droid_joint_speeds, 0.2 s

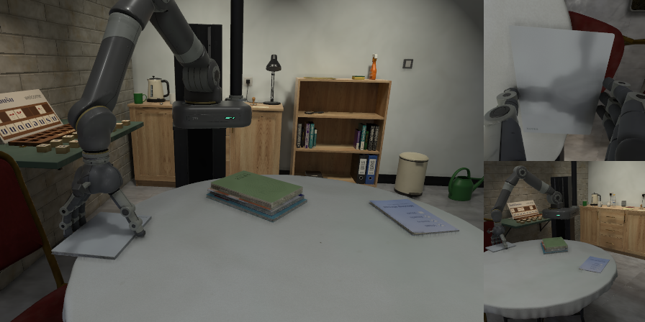R joints 30 48 -3 101 -6 36 65, 524 -298 20, 0 -1 -100, -32 -95 1, 151, tips 0 -97 174, 30 78 178, 0 78 178, -30 77 178. Torso joints 747. Base. Camera 1353 -110 434, -94 20 -29, 20 98 2

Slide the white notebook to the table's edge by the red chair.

[0.00, -0.01, 0.00, 0.00, 0.00, 0.01, 0.00, 0.11, 0.000, -0.018, -0.008, 0.000, 0.006, -0.002, 0.000, 0.000, 0.001, 0.000, 0.000, 0.000, 0.000, 0.000, 0.000, 0.00]
